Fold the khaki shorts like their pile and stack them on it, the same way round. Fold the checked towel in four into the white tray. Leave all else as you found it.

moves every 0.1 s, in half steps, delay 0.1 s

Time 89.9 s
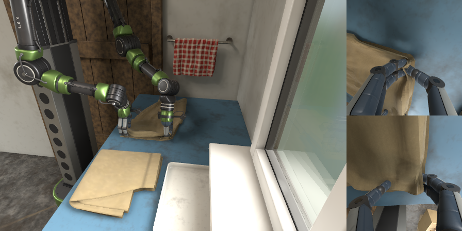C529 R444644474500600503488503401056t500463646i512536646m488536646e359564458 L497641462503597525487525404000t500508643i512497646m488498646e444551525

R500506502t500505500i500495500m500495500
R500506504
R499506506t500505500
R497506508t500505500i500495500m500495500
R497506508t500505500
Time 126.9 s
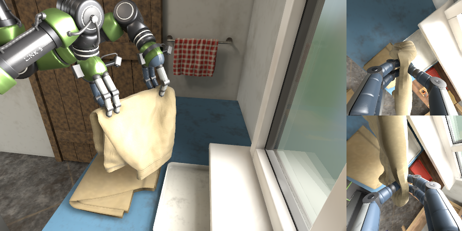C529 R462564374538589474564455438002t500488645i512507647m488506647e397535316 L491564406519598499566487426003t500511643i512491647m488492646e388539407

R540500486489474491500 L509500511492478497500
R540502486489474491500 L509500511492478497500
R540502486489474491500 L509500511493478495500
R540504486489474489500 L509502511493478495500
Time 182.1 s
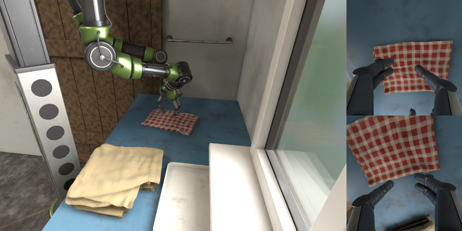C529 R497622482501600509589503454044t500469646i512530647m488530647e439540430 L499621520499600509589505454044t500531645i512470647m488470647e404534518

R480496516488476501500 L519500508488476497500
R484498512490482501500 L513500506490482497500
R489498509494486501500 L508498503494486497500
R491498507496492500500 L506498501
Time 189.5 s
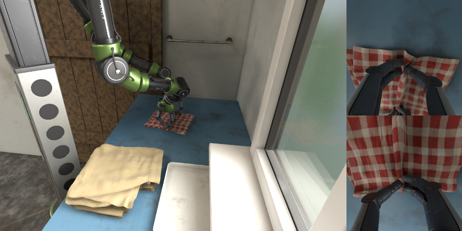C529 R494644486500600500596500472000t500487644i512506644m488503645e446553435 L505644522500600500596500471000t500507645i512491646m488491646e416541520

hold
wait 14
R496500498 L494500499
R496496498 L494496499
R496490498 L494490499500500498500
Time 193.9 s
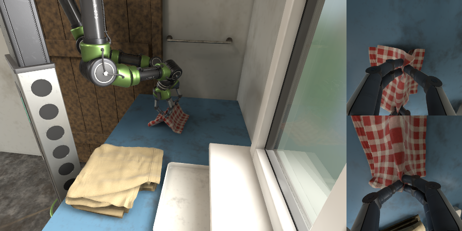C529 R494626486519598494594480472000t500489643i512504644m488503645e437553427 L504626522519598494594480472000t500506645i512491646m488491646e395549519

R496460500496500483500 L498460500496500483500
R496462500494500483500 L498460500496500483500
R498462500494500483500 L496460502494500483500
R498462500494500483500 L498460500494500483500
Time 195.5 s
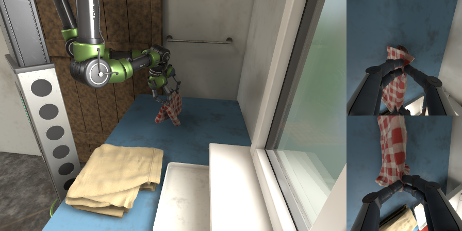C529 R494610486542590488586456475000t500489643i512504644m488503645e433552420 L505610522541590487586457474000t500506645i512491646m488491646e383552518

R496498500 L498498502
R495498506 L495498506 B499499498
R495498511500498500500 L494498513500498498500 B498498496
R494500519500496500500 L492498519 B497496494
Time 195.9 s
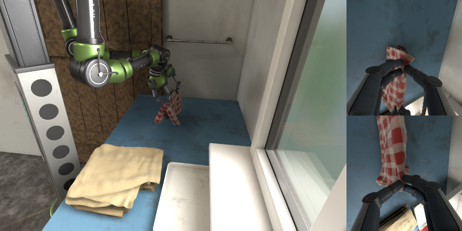C529 R494610486542590488586456474000t500489643i512504644m488503645e433552420 L505610522541590487586457474000t500506645i512491646m488491646e383552518

R493500525 L489498527500496500500 B497495492
R492500533500494500500 L486500537500496500500 B496493490
R491500541500494500500 L483500546500494500500 B495492487
R490498549500492500500 L480500554500492500500 B494491486
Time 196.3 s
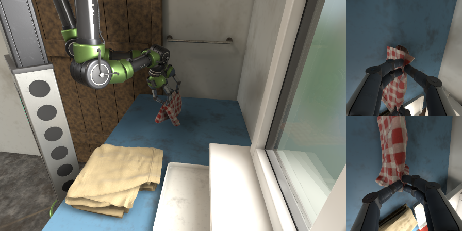C529 R494610485542590487586456474000t500489643i512504644m488503645e434552418 L505610521542590487586456474000t500506645i512491646m488491646e383552516

R488498555500492500500 L477498560502492500500 B493490484
R485498563500492500500 L476498566502490500500 B492489482
R484498569500490500500 L474498571500490500500 B492488481
R484500573502490500500 L471498577500490500500 B491488480
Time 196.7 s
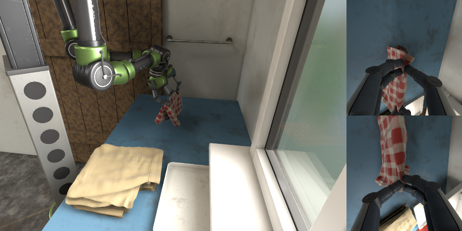C529 R495610484542590487586456474000t500489643i512504644m488503645e437553416 L505610520541590487586457473000t500506645i512491646m488491646e384552512

R483500577502490500500 L471498581500490500500 B491487479
R483498581502488500500 L470498585500488500500 B490487477
R482498583500488500500 L468498587500488500500 B491486477
R482498585500488502500 L467498591502488500500 B490486477
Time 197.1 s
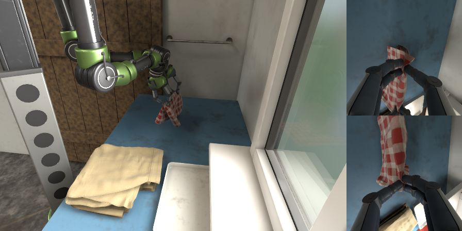C529 R495610484542590487586456474000t500489643i512504644m488503645e440553413 L506610520541590487586456473000t500506645i512491646m488491646e386553507

R482498587500488502500 L465498591502488500500 B490485477
R482498587500488500500 L467500591502488500500 B490485476
R480498584502488500500 L465500591500488500500 B490486477
R482498583502488500500 L468500589500488500500 B490486477
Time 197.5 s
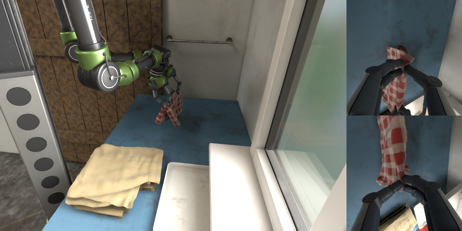C529 R495610484541590487586456474000t500489643i512504644m488503645e443552412 L506610520541590487586457473000t500506645i512491646m488491646e388553500

R482498583502488500500 L468498587500488500500 B490487478
R483498581500488500500 L468498585500488500500 B491487479
R483500575500490500500 L471498579500490500500 B491488480
R484500571500490500500 L473498575500490500500 B492488481
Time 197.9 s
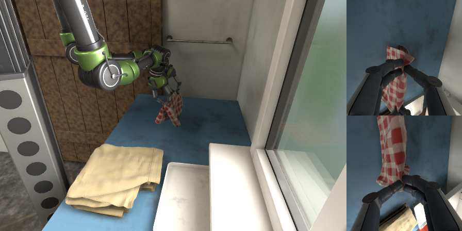C529 R495610484542590487586456474000t500489643i512504644m488503645e444550411 L506610520541590487586456473000t500506645i512491646m488491646e391553495

R486498565502490500500 L476498570502490500500 B493489482
R487498561502490500500 L477498564502490500500 B494490484
R488498553 L479500558502492500500 B494491486
R489498547500494500500 L482500550500494500500 B494492488
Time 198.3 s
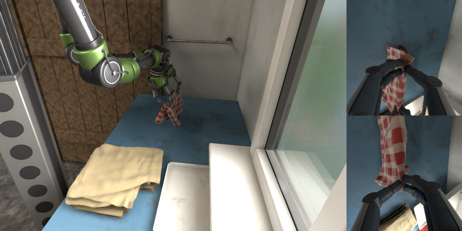C529 R495610484542590487586456474000t500489643i512504644m488503645e445548411 L506610521542590487586456473000t500506645i512491646m488491646e394553490

R491498539500494500500 L485498543500494500500 B495494490
R492498531 L486498535 B497495492
R493498523 L489498525 B498497494
R496500516500498500500 L494498517500498500500 B499498496
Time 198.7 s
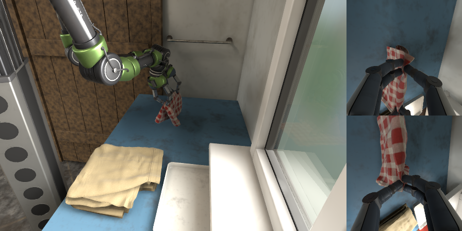C529 R495610485542590487586456474000t500489643i512504644m488503645e445546412 L505610521542590487586456474000t500506645i512491646m488491646e395553488

L497498510
hold
R498498500
hold
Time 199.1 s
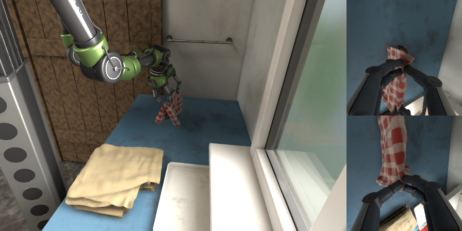C529 R495610486542590487586456474000t500489643i512504644m488503645e446545413 L505610522542590487586456474000t500506645i512491646m488491646e396553487

hold
hold
hold
R500498496 L500498496
R503498494 L503498494
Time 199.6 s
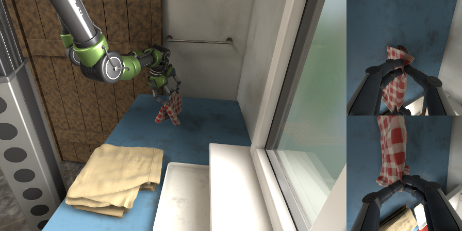C529 R495610486542590487586456474000t500489643i512504644m488503645e446545413 L505610522542590487586456474000t500506645i512491646m488491646e396553487

R507496491 L507496491
R510496487 L510496487
R514496482 L514494482
R519494476 L519494478
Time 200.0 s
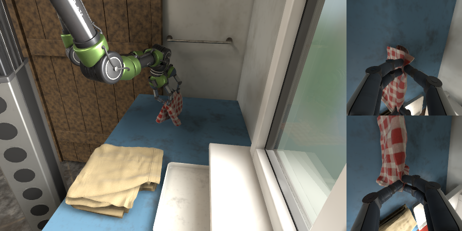C529 R496610485542590487586456474000t500489643i512504644m488503645e446545412 L507610521542590487586457474000t500506645i512491646m488491646e396553487

R526494471 L525492473
R530492469 L530492469500498500500
R536492464500498500500 L534490466
R539492460 L539490462
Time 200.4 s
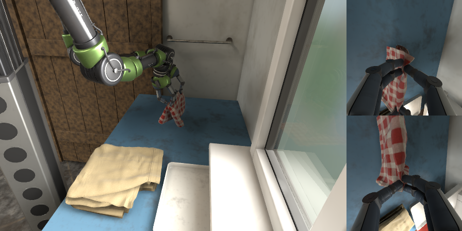C529 R500609481542590488586456474000t500489643i512504644m488503645e447546410 L511609517541590487586457474000t500506645i512491646m488491646e397552488

R541492458 L541490460
R543492457 L543492459
R545492457 L543492459500498498500
R545492457 L543492459
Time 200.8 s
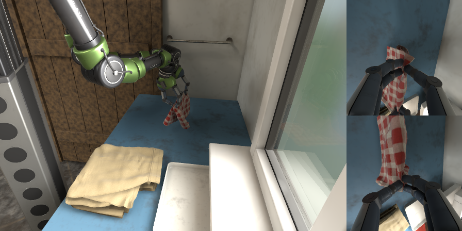C529 R507608475542590488587457475000t500489643i512504644m488503645e448547408 L517608511541590487587457475000t500506645i512491646m488491646e400552488

R545492459 L543492459
R543494459500498500500 L543492461500498500500
R543496459 L543494461
R545496459 L543494461
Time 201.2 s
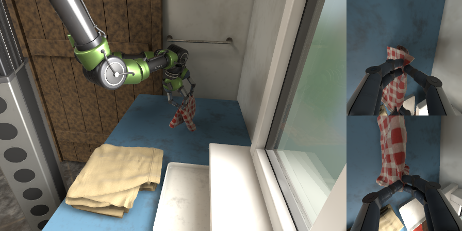C529 R514607469541590488587457475000t500489643i512504644m488503645e450547406 L524607505542590488587457476000t500506645i512491646m488491646e404551488

R545496461 L545496461
R545496461 L545496461
R547498461 L547496461500498498500
R547498461500498498500 L545498463
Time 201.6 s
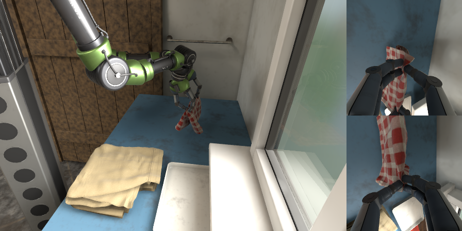C529 R522607463541590488587457476000t500489643i512504644m488503645e452547404 L532607499542590488587457476000t500506645i512491646m488491646e410550488

R549498461 L547498463
R549498461 L549498463
R551500464 L551498464
R552500464 L552498464
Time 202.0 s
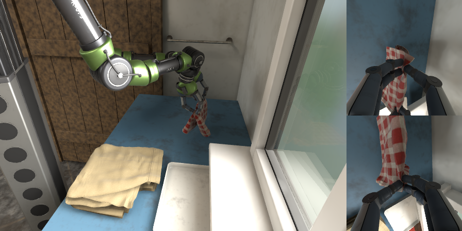C529 R530607457542590489587456476000t500489643i512504644m488503645e455546403 L540607493542590489587456476000t500506645i512491646m488491646e416549488

R554500464 L552498466500498500500
R554500464 L552498466
R552500464500498500500 L550500466
R551500464 L548500465
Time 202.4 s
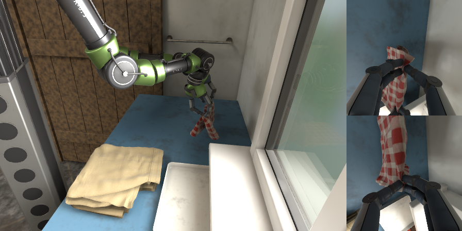C529 R539607451542590489587456476000t500489643i512504644m488503645e460544403 L548607488542590489587456477000t500506645i512491646m488491646e425546487

R549500463 L546500465
R547502463 L544498465
R542500465 L542500465
R541502462 L540500464
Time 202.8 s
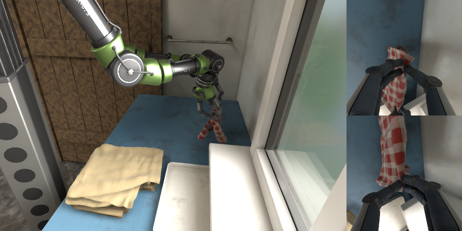C529 R547607446542590489587457477000t500489643i512504644m488503645e465543403 L556607483542590489587456477000t500506645i512491646m488491646e433542486

R537504462 L537504462500498500500
R533506459498500498500 L533506461500498498500
R524516463498498496500 L524514463498500496500
R512526469499500494500 L512524469499500494500
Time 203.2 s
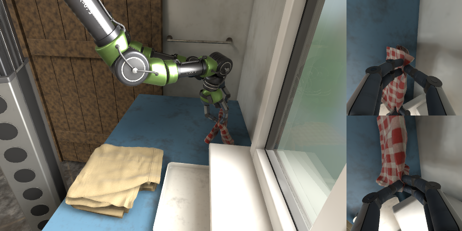C529 R553608440542590489587456477000t500489643i512504644m488503645e469541402 L563609477543590489587456478000t500506645i512491646m488491646e441537484

R490532483499500492500 L488530484499500492500
R468534498497500492500 L466530500497498492500
R451530508497500490500 L448530510497500490500
R442526513497500490500 L442524515497500490500
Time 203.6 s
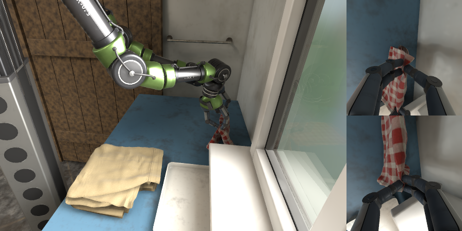C529 R552614437546588488585453478000t500489643i512504644m488503645e467542400 L562614474546588488585453478000t500506645i512491646m488491646e443535483

R442524515497500490500 L440522515497500490500
R444524514497500492500 L442520515497500492500
R446522512497500492500 L446518514499500492500
R452518511 L452516513499500494500
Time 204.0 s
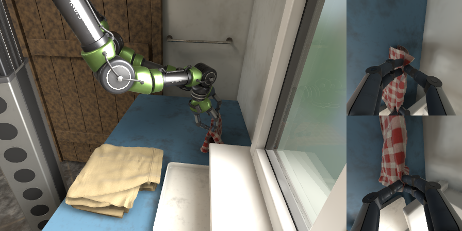C529 R544618440550585487583448479000t500490643i512504644m488503645e458546398 L553618476551585487583448479000t500506645i512491646m488491646e433542484

R457514509499500494500 L456514511499500494500
R461510510499500494500 L461510510499500494500
R467508506 L467508508
R473506505 L473504507498500496500
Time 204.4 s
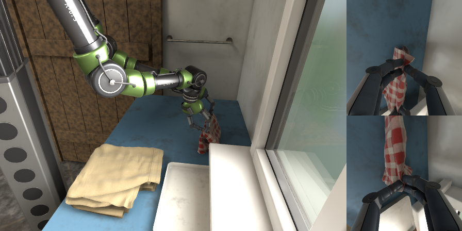C529 R537620441553583486581445479000t500490643i512504644m488503645e452548396 L546620478553583487581445479000t500506645i512491646m488491646e425546485

R481504504500500498500 L481502504
R486502502 L488500503
L492500501
hold
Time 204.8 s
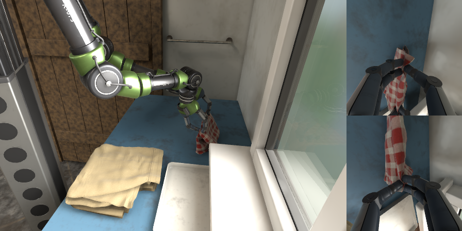C529 R534621442554583486580444479000t500490643i512504644m488503645e450549395 L544621479555583486580444480000t500506645i512491646m488491646e421547485

hold
hold
R496498500 L496498500
R492498501 L492498501
R486500502500500498500 L486498502500500498500
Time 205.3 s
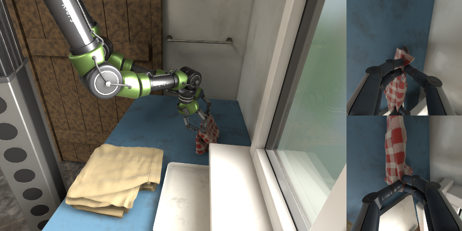C529 R534621442554583486580444479000t500490643i512504644m488503645e449549395 L543621479554583486580444480000t500506645i512491646m488491646e421547485

R479500504 L479498506
R473500505498500496500 L473500507
R467502506 L467500508498500498500
R461504508 L461504510498500496500
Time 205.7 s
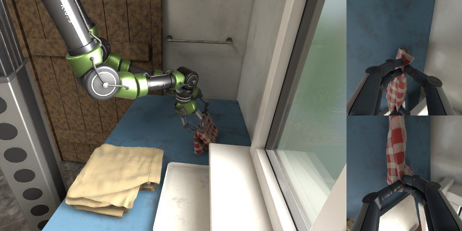C529 R531621443555582486579443479000t500490643i512504644m488503645e447550394 L540621479555582486580443480000t500506645i512491646m488491646e418548485

R459506509500500498500 L460504512
R458506511500500496500 L458506511500500496500
R459508509498500496500 L461506510500500496500
R461510510498500496500 L461510510498500496500
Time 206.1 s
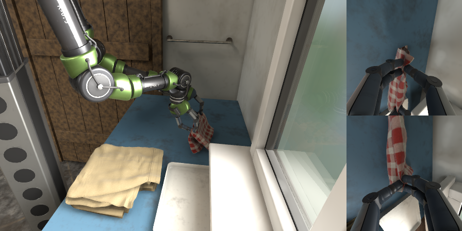C529 R525622444557581486579442479000t500490643i512504644m488503645e444551393 L534622481557581486579442480000t500506645i512491646m488491646e411550485

R463514508498500496500 L463512510499500494500
R463518508499500494500 L463518510
R463522508 L463522510499500494500
R463524508499498494500 L463524508499500494500
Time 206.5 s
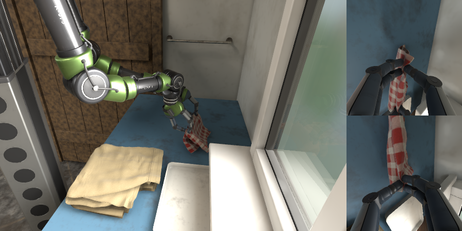C529 R519625446559579485577439480000t500490643i512504644m488503645e440551391 L528624483559580485577439480000t500506645i512491646m488491646e406551485

R463526508 L465526508499500494500
R465528506499500494500 L465526508499500494500
R465526506499500494500 L465526508499500494500
R465526508499500494500i500491497 L467526508
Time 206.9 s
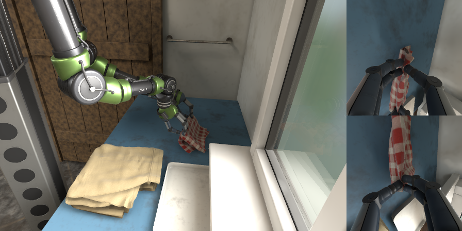C529 R514629447561578484575437481000t500490643i512504644m488503645e438552390 L523629484561577485575437480000t500506645i512491646m488491646e403552485

R465526508 L467526508498500496500
R467526508498500496500 L467526508498500496500
R467528506498500496500 L467528508498500496500
R467528506498500496500m500490496 L467528508499500494500
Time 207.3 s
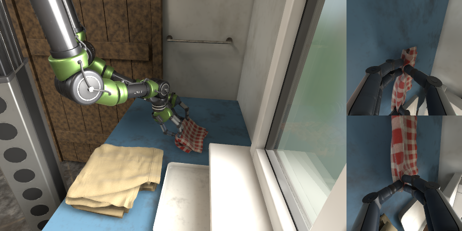C529 R508633449563576484573435481000t500489643i512504645m488503645e436552389 L518633485563576484573435481000t500506645i512491646m488491646e400552485

R467528506500500496500 L467528508
R465526506500500496500t500512494 L467526508498500496500
R465524506498500496500i500491496m500490495 L467524508498500496500
R465522506498500496500t500513494 L467520508498500496500
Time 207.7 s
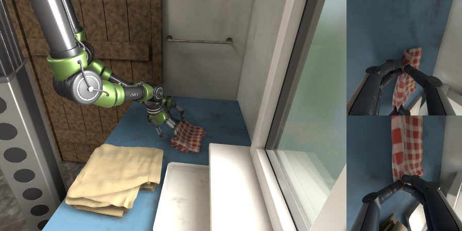C529 R503638450565574483572433481000t500489643i512503645m488503645e435552389 L513638487565574483572433481000t500506645i512491646m488491646e399552485

R467520506498500496500 L467518508498500496500
R469516506 L469516506
R473512505500500498500 L473512507500500496500
R479508504500500498500 L479508504
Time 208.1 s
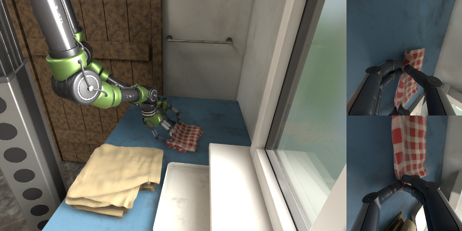C529 R498641451567572483570431482000t500489643i512503645m488503645e434552390 L508641488567573483570431482000t500506645i512491646m488491646e398552485

R486506502 L486506502
L492502501
hold
hold
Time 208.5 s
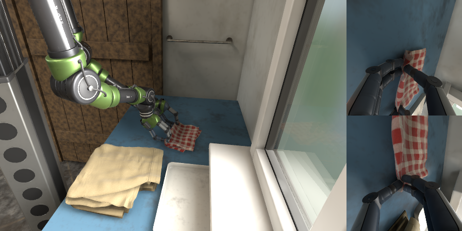C529 R496642452567572483570430482000t500489643i512503645m488503645e434552390 L506642488567572483570430482000t500506645i512491646m488491646e397553485

hold
R498498498t500510495i500494497m500492496 Lt500487493i500510495m500510495
R498496498t500502499i500503500m500503499 L498496500t500498497i500501498m500501498
R498494498t500492501i500514501m500515501 L498494500t500511500i500492500m500492500
Rt500488502i500518502m500518501 Lt500516502i500489501m500489501
R500494500t500486502i500516501m500517501 L498494498t500517502i500489501m500488501
R500494500t500493501i500509501m500509501 Lt500508501i500494501m500493501
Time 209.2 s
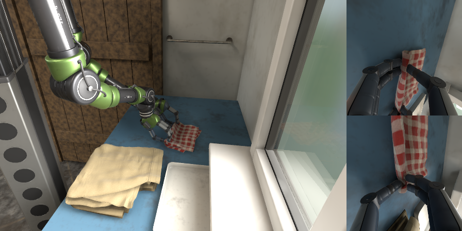C529 R496641452567572483570431482014t500483644i512514646m488514646e433552389 L506641489567572483570431482012t500514644i512485646m488485646e397553485

Ri500503500 L498496498m500497500
R496496500 L498496500
R492498501 L494498501
R488498503m500499500 L488498503
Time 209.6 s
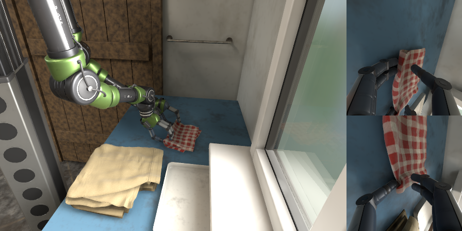C529 R496641452567572483570431482029t500477645i512522646m488523647e433552389 L506641488567572483570431482027t500523646i512479647m488479647e396553485

R481500504 L481498504
R477500505 L475498505
R471498507 L471498505
R469494506 L467494506
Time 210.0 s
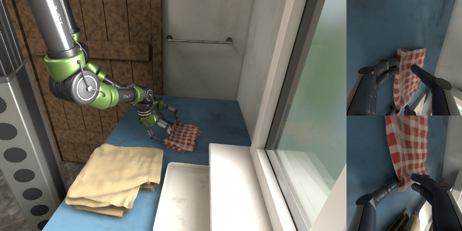C529 R494641452567572483570431482029t500477645i512522646m488522647e433552389 L503641489567572483570431482027t500523646i512479647m488479647e394553484

R467486506 L467486506
R467476506 L467476506
R473462505 L473462505
R479450504 L479450504
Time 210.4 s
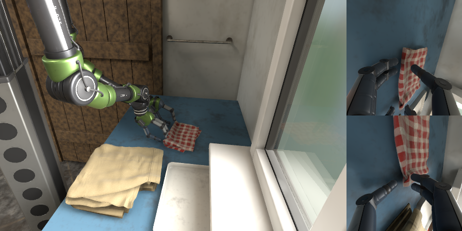C529 R489639454567572483570431482028t500477645i512522646m488522647e432553387 L498639490567572483569430482027t500523646i512479647m488479647e388553482

R492442501 L492442501
R502440498 L502440498
R511448495 L510446497
R515458496 L513456495
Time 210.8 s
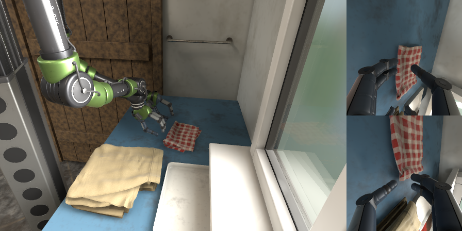C529 R487631454567572483570431482028t500477645i512522646m488522647e430553384 L496631491567572483570431482027t500523646i512479647m488479647e381553480

R511474495 L511472495
hold
hold
hold
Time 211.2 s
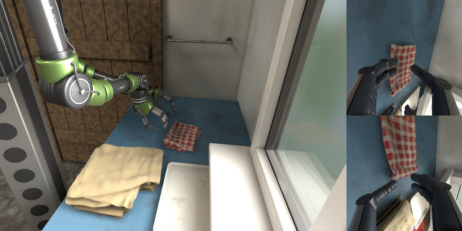C529 R489626454567572483570431482028t500477645i512522646m488522647e430553383 L498626490567572483570431482027t500523646i512479647m488479647e379552479

R498498498
hold
hold
hold
R500500498 L500500498
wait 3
R500498498500498500500t500496500i500505500m500505500
R500498496500496502500t500493500i500507500m500507500
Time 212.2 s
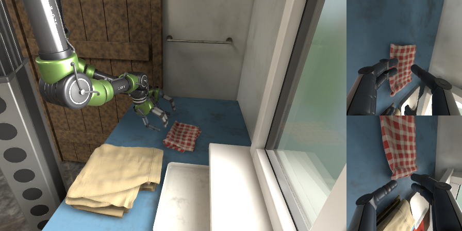C529 R489626453567572483570431482028t500477645i512522646m488522647e430553383 L499626490567572483570430482027t500523646i512479647m488479647e379552479

R503496494497490506500
R505496493497486510500
R507494493494478513500
R509494491494474515500
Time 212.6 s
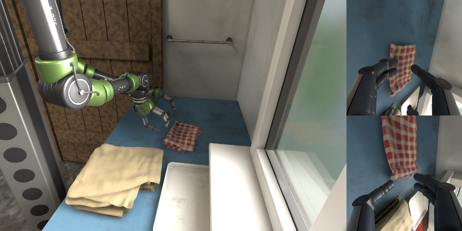C529 R490625453566573485572432486041t500470645i512528646m488528647e430553383 L499626490567572483570430482027t500523646i512479647m488479647e379552479

R511494489492470519500
R514494487492468521500
R516494488491466523500
R516494488491464523500
